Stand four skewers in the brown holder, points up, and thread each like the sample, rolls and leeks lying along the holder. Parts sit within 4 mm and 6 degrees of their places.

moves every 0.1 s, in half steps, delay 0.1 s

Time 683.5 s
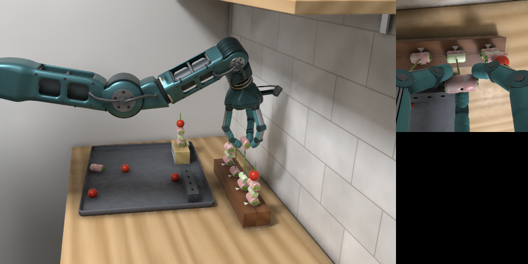C520 R532595503513599492464497407029t500478652i520511652m480512652e456559482

R500510500i497501499
Ri497501499
Ri497501499
Ri497501499
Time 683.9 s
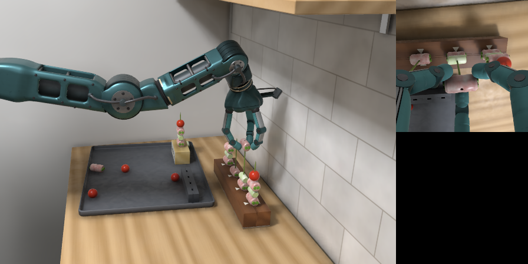C520 R532596503513599492464497407029t500478652i520512652m480512652e456560482

Ri497501500
R500502500i497501500
R500510500i497501500
R500522500i497500499
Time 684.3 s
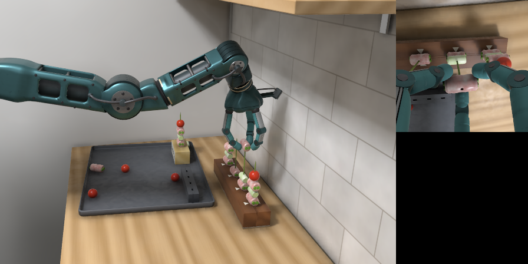C520 R532596503513599492464497407029t500478652i520512652m480512652e456560482

R500540500i497500499
R500556500i497500499
R500564500i497501499
R500558500i497501499
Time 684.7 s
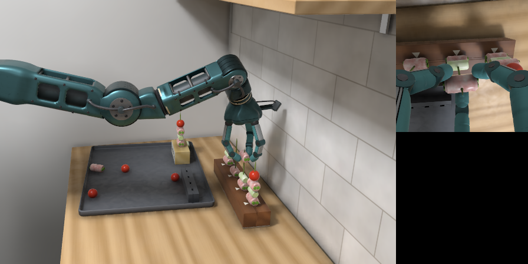C520 R532606503513599492464497407029t500478652i520512652m480512652e455564482

R500542500i497500499m504498498
R500524500i498500499m503499499
R500510500i499500500m501500500
Rt500499500i501500500m499500500
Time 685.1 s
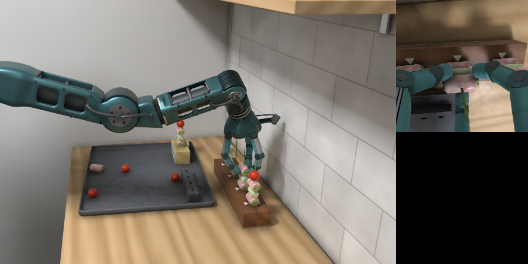C520 R532614503513599492464497407029t500478652i520512652m480512652e454568481

Rt500498500i502501500m499501500
Rt500497500i502501500m498501500
Rt500497500i503502500m498501500
R500500500t500493500i506503500m495503500
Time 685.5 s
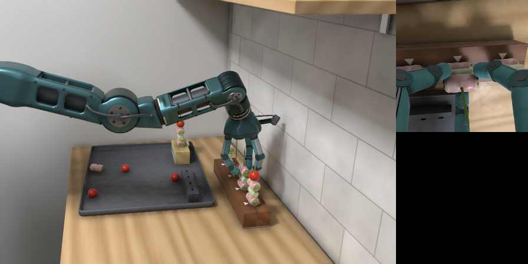C520 R532614503513599492464497407033t500475652i522513652m478513652e453568481

Rm495503500
Rt500495500
R500498500
R500490500
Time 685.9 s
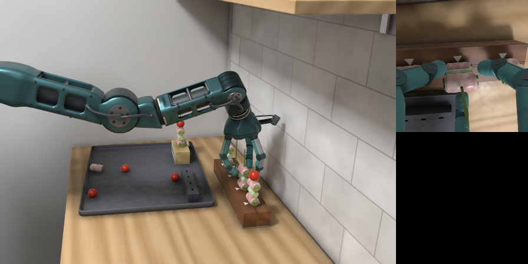C520 R532614503513599492464497407045t500469652i527516652m473516652e453568481

R500472500
R500442500
R500418500t500502500i497498500m503498500
R500408500t500503500m504498500
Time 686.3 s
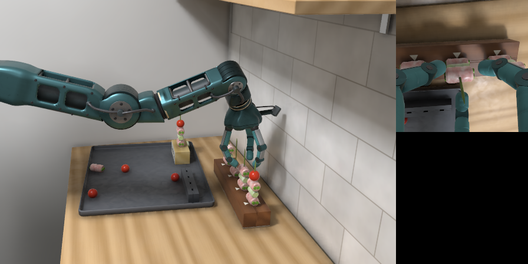C520 R532605503513599492464497407046t500468652i527516652m473516652e454566482

R495416504i497498500
R483440518503500499500t500503500i496498500m504498500
R468466536502500497500t500503500
R448488559502502497500t500503500
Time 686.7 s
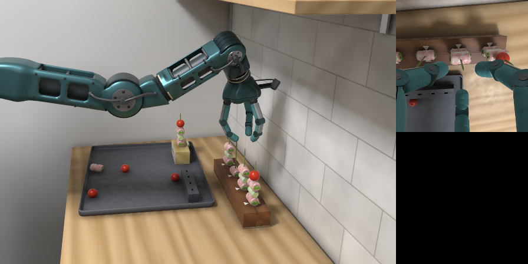C520 R529590505514599493464499407037t500472652i523513652m477513652e456559483

R431498581503502495500t500501500i498499499m502499499
R422502597503502492500t500499500i500500501m500500501
R419500605504502491500t500499500i499500500m501499500
R423500610504502491500t500503499i495497498m505497498
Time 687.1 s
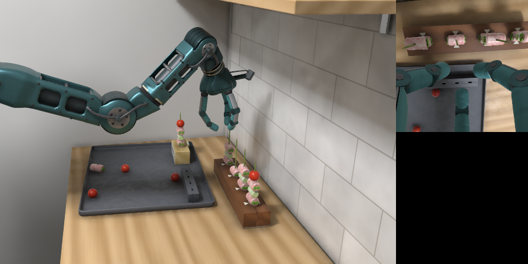C520 R515589523519598495463503407034t500473652i522513652m478512652e449573492

R430502614504502491500t500507498i491495496m509495496
R441502619504502493500t500508498i490494496m510494496
R449500622504502493500t500499502i504502502m496502502
R459500625504502491500
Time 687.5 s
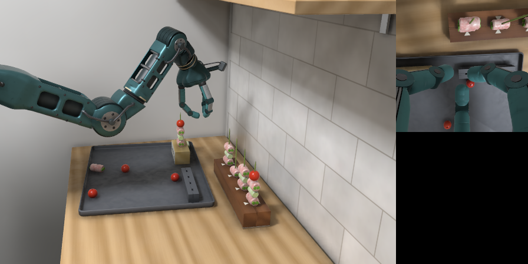C520 R501589548526597498462508408017t500480650i513508649m487508649e439580506

R467502627505500489500t500496502
R475510630505500489500
R482524630507502490500
R489552628506502492500
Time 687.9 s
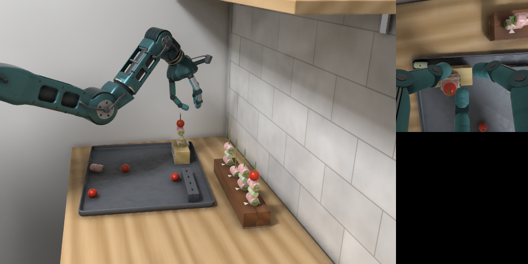C520 R495591576533595500462514409031t500476653i521512652m479512652e431577521

R494578616504500491500
R498594593504500491500
R500598565504500493500
R501596534
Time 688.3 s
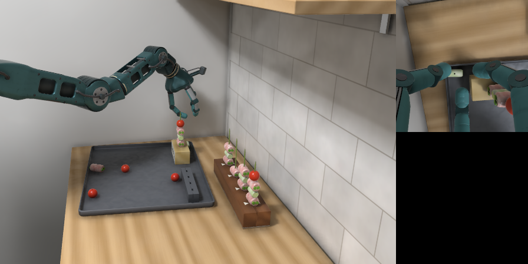C520 R493608599537593502461517409032t500476653i521512652m479512652e424571531

R504584512
R503560502
R503532499
R501512498
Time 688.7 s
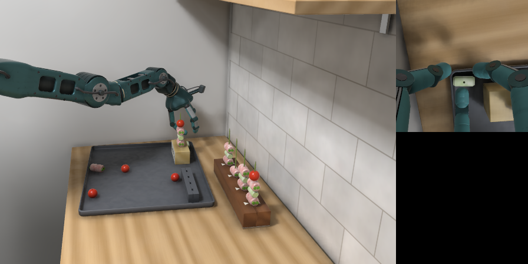C520 R494623602538592503462519410032t500476653i521512652m479512652e423569533

hold
hold
hold
R498504499t500501500i499500500
R495508497
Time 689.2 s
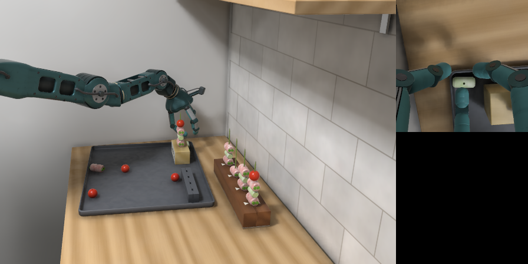C520 R494624602538592503462519410032t500476653i521512652m479512652e423570532

R486514493501502498500
R481516492
R483520493
R489522495
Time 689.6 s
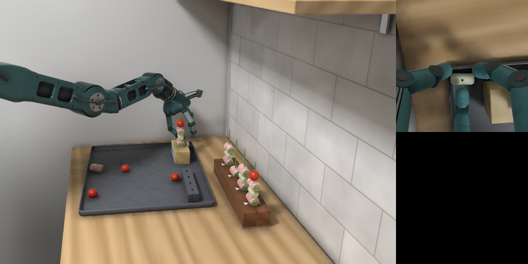C520 R491626600539592503461520410031t500477652i521512652m479512652e421577531

R494526498
R498524499
R500522500
R500518500t500503500i498499500m502499500
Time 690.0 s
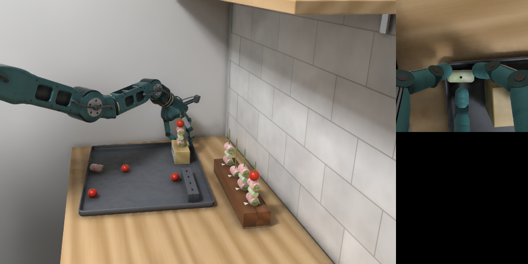C520 R490631600539592503461520410031t500477652i520512652m479512652e420579530

R500510500t500508500i493496500m507496500
R500506500t500512500i490494500m510494500
R500504500t500503500i497498500m503498500
Rt500503498i496498497m505497497
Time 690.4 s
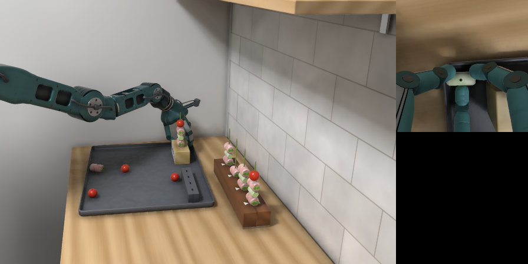C520 R490634600539592503461520410019t500483653i516509653m483510653e420579530

Rt500504496i494496495m508495494
Rm508495495
Rt500504499i495497498m507496497
hold
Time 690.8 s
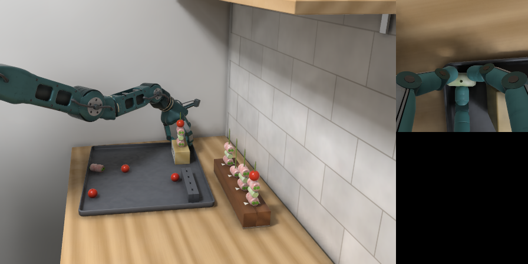C520 R490634600539592503461520410016t500485651i514508651m484509652e420579530

R500494500
R500486500
R500462500
R499430497
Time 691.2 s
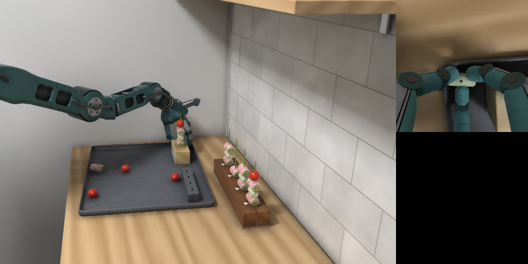C520 R490633600539592503461520410015t500486652i513508651m483510652e420579530

R490408491500496500500
R472400477500492500500
R455404463500486500500t500503498i495497497m509495496
R440412452499482502500t500504498i494497497m510494496
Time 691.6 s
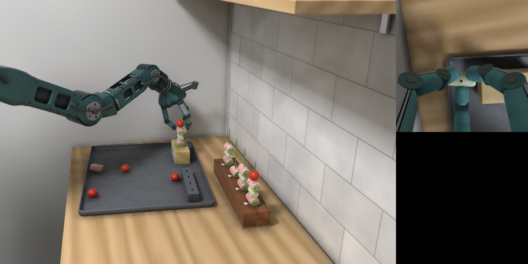C520 R487615598539592505464520409015t500486652i513507651m483510652e419583528

R430422443499480502500
R427446441499478502500
R428478442497478501500t500502500i498499500
R449518458497484501500t500498503i503502504m497502504
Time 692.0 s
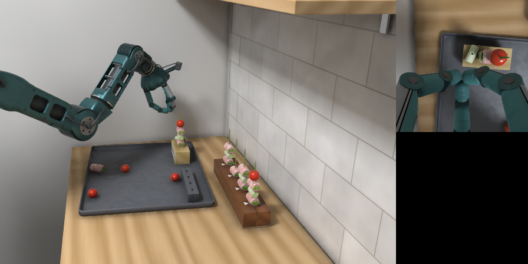C520 R473599587538592512478521405002t500490650i508505649m492505649e415592523

R476526482t500499503i502501504m498501504
Rt500498501i503502502m497502502
Rt500505498i495497497m505497497
R502498501500500500500t500497500i502501500m498501500
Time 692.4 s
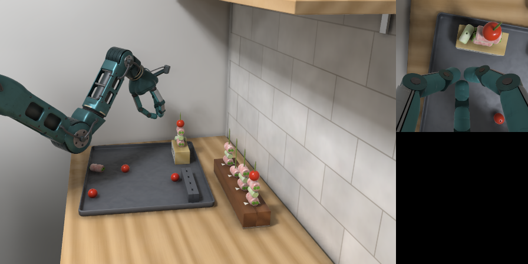C520 R466601582538592514485521403006t500489652i510506652m490506652e412598519

R504488501499500502500t500491501i508504501m492504501
R514476505498500506500t500484501i514508502m486508502
R537468517492500516500t500482500i516509501m484509501
R556464528486502524500t500483500i515509500m485509500
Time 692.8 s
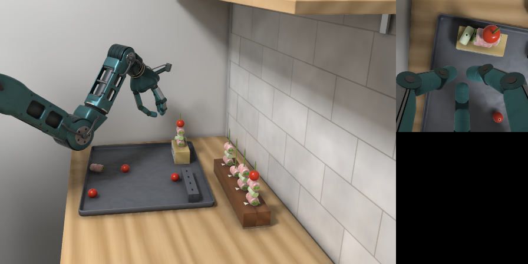C520 R467599582536592513484520403019t500481652i515509652m485509652e414595521

R560478529488502525500
R554496524489500524500
R550508522490500522500
R543524519492502519500
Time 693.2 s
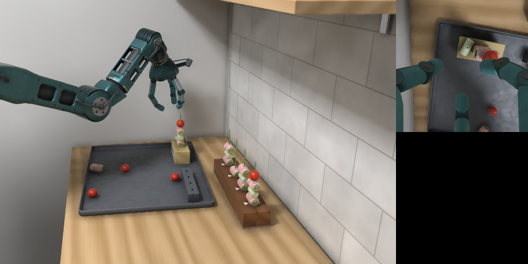C520 R478595587519598503481507402052t500465652i530517652m470517652e426575527

R533548515495502514500
R523566513496500509500
R514578507
R505576503
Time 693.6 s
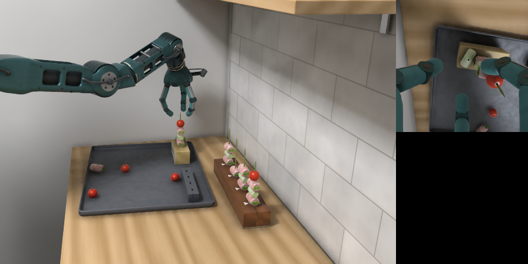C520 R485604591507600497480498402054t500464652i530518652m470518652e432559529

R500556500
R500528500
R502510501500500500500
hold
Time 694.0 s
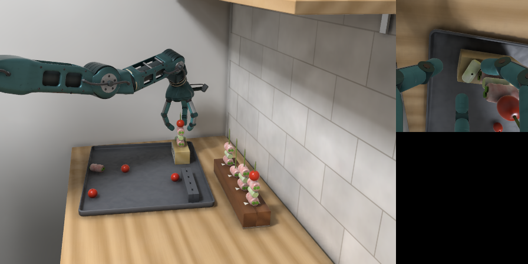C520 R486615591507600497480499402054t500464652i530518652m470518652e432562528

hold
hold
R498506499
R498512496
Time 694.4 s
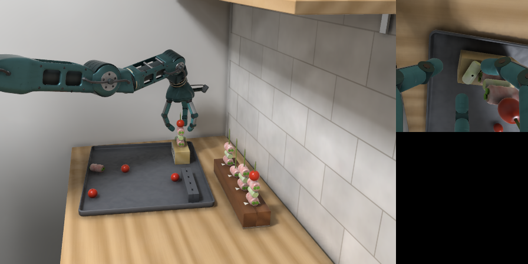C520 R486616591506600497480498402054t500464652i530518652m470518652e432560529

R497520493
R497522493502498501500
R497526493
R501522496
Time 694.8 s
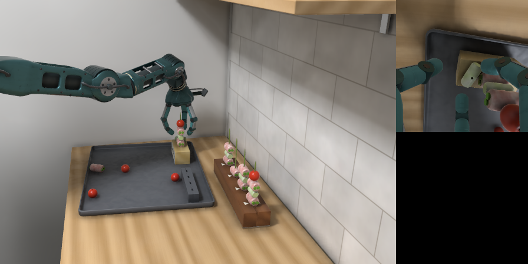C520 R485619590506600497481498402054t500464652i530518652m470518652e432564528

R499520497
R500514500t500503500i498499500m502499500
R500510500t500508500i493496500m507496500
R500504500t500512500i490494500m510494500
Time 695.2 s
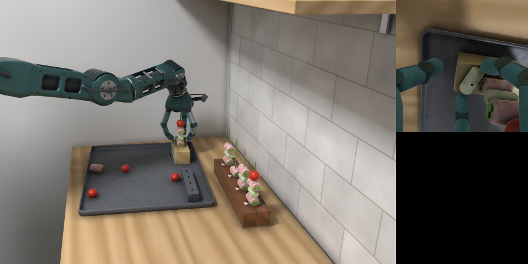C520 R485624589506600498481499402053t500465652i530517652m470517652e432566527

R500502500501500498500t500511500i490494500m510494500
Rt500501499i498499499m502499499
Rt500499498i496498497m505497497
hold
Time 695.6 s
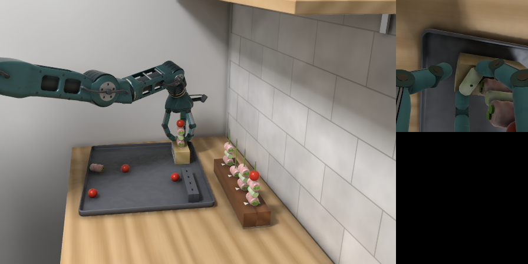C520 R485624589506600498481499402038t500476652i525514653m475515653e431567527

hold
R500500500
hold
hold
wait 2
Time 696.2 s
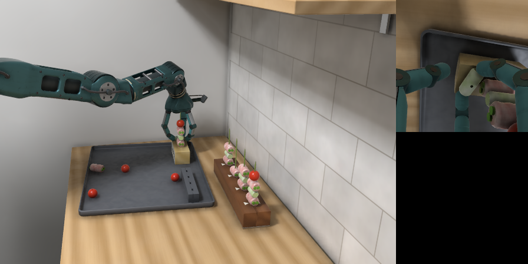C520 R485624589506600498481499402039t500475651i525515652m475514652e431567527

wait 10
R500498500
R499496504
R492492512
R484490520
R475492526
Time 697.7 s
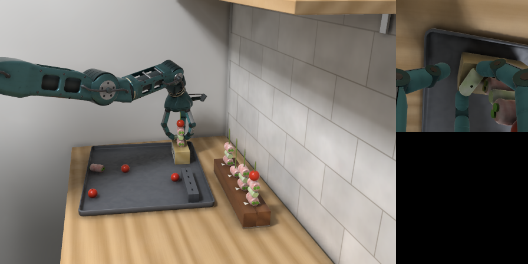C520 R484623591506600498481499402039t500475651i525515652m475514652e431566528

R468496529
R463500526
R459500518
R454500507
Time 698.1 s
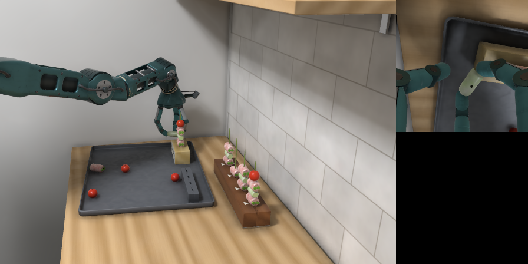C520 R477623597507600498481499402039t500475651i525515652m475514652e427566531

R448504499
R451510491
R454514486
R461522479
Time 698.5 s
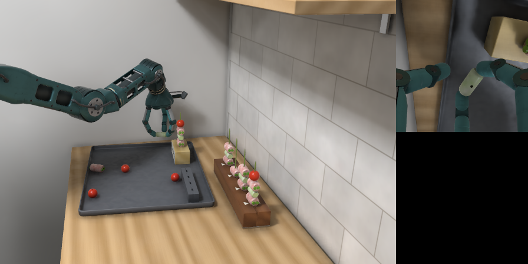C520 R467624596507600498481500402039t500475651i525515652m475514652e421579529

R469530472
R474534468
R477534470
R483530472
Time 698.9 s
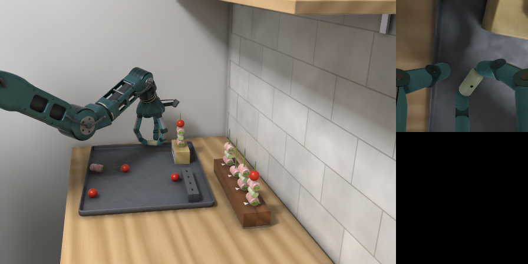C520 R460630590507600498481500402039t500475651i525515652m475514652e415590524

R488526475
R491518482
R495512489m504498499
R499508494t500497501i498499499m501499499
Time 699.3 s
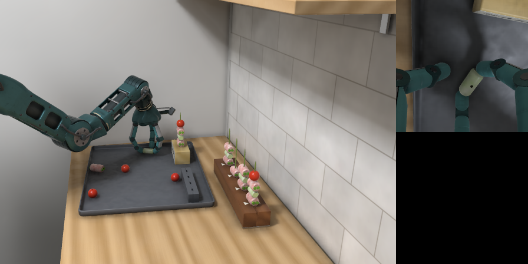C520 R458635586507600498481500402039t500475651i525515652m475514652e412597520

R499506497t500493501i502501500m497502500
R500504500t500491502i505503501m495503501
Rt500493501i505503501m495503501
Rm494503501
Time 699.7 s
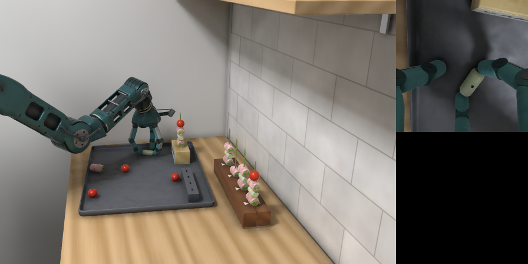C520 R458636585507600498481499402047t500467652i528516652m473515652e412598519

Rm494503501
R500500500m494503501
R500492500
R500478500
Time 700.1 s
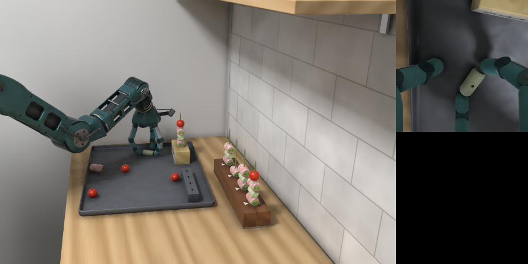C520 R458636585506600498481499402054t500465652i531518653m469518652e412598519

R500448500499494494500m500500501
R498424499495486487500t500502500i497498500m502499500
R496424499489472473500t500505500i495497500m505497500
R493442500485458461500m505497499
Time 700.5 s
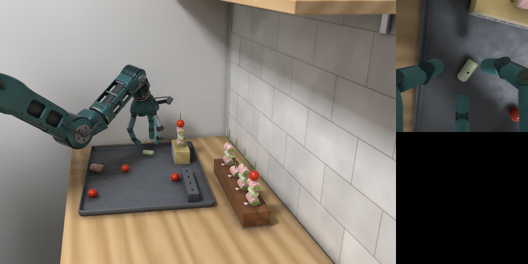C520 R458624585514599496488498401053t500466652i529517653m468518653e412596521

R493470500482448452500t500505500i496498500m505497500
R494492498478442447500m505497500
R495502497475440444500i496498499m504498499
R493502496474438446500t500506498i492495497m508496497
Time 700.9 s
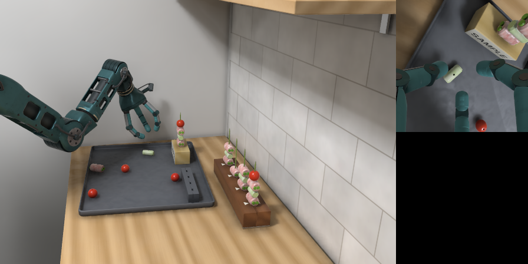C520 R457618585550587496524482405041t500471652i525514653m474515653e406599523

R493502496474438446500t500501500i499500500m501499500
R496504495474438446500t500499501i502501501
R498504496473438448500t500497501
R498504496470438448500
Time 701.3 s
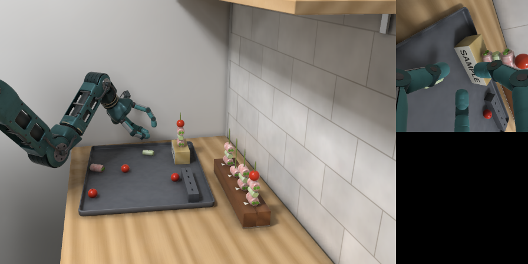C520 R457618584579561512549450429037t500473652i523513652m476514652e396608516

R499504494468438447500
R499504494470438448500
R500502493469438450500
R500502493466438450500
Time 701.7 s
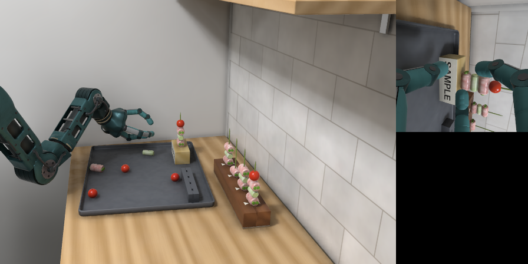C520 R457618584585534540548418468039t500472652i524514653m476514652e391615505

R502502494463438451500
R502502497463438451500
R502500497462438453500
R502500494461438454500
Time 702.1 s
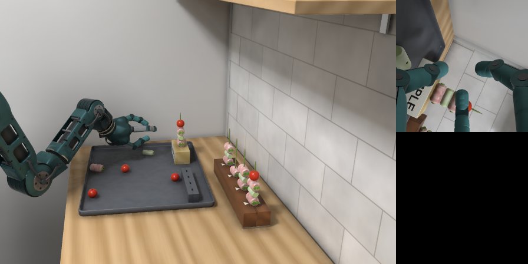C520 R457618584569521569520402509039t500472652i524514653m476514652e389619496

R502500494461438454500
R502500497460438456500
R503498499457438456500
R503498499455438455500
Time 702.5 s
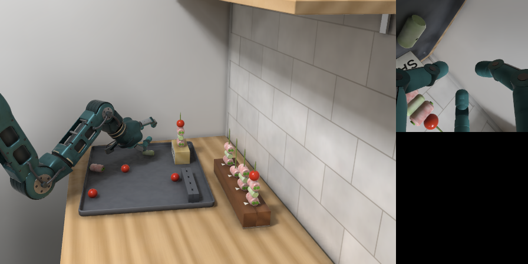C520 R456618583540526588477410537039t500472652i524514653m476514652e392619494

R503496499455438455500
R501496498454440457500
R501496498453440459500
R502498501452440460500
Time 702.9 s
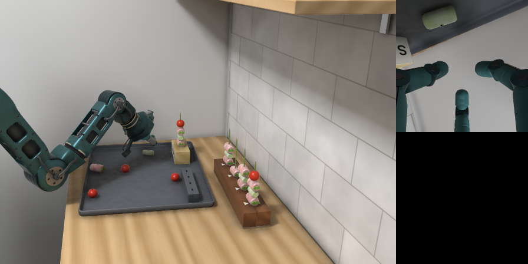C520 R456618583511548587433438542039t500472652i524514653m476514652e400616498

R502496501451440462500
R499496502451440462500
R499496502448440463500
R499498502447442464500
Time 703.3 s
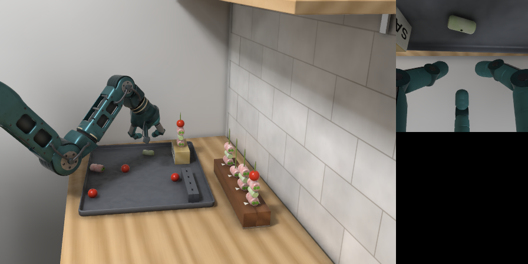C520 R456618582493576565406474521039t500472652i524514653m476514652e407609507

R498498503447442464500
R496500502449444465500
R496514502452452470500
R498530503462462477500
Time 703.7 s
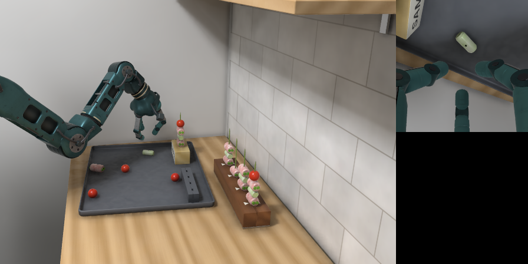C520 R456618582496596528401500485039t500472652i524514653m476514652e409601518

R499534502477474484500
R500530500488488492500
R499518497495496497500
hold
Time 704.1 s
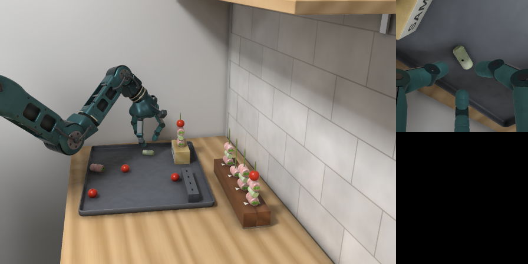C520 R456625582502599512405506469039t500472652i524514653m476514652e406600521

R500500500
hold
hold
R502506501
R503514502
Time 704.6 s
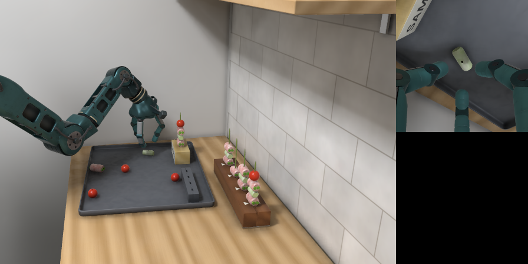C520 R456625582502599512405506468039t500472652i524514653m476514652e406600520

R507524504502502501500
R508528506
R507530504
R504528505
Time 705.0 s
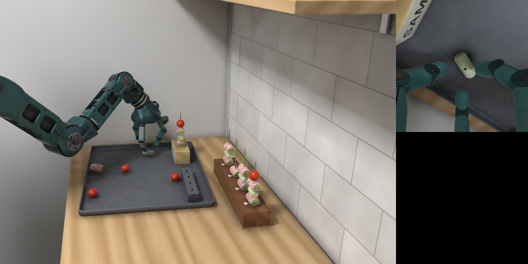C520 R457630583502599512405505469039t500472652i524514653m476514652e406601520

R502522501
R500518500t500502500i497499500m502499500
R500512500t500508500i493496500m507496500
Rt500512500i489494500m510494500
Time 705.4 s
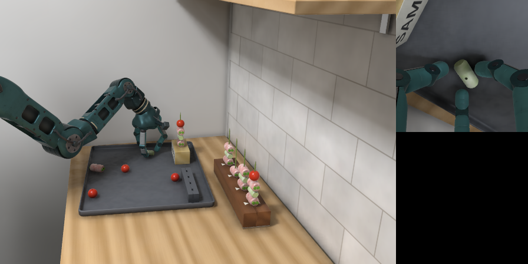C520 R457635583502599512405505469037t500473652i523513653m477513653e406602519

Rt500512500i489494500m511494500
Rt500502500i498499499m502499499
Rt500500498i495497496m503498497
hold
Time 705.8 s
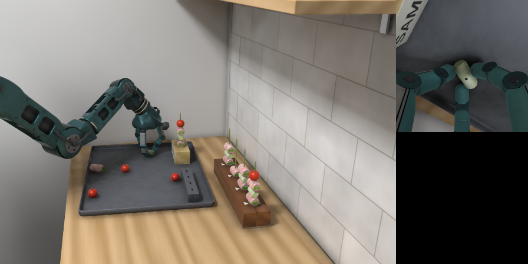C520 R457635583502599512405506469023t500482653i519511654m483510653e406602519

R500502500i495497497m502499498
Rm501500499
R500494500
R500486500
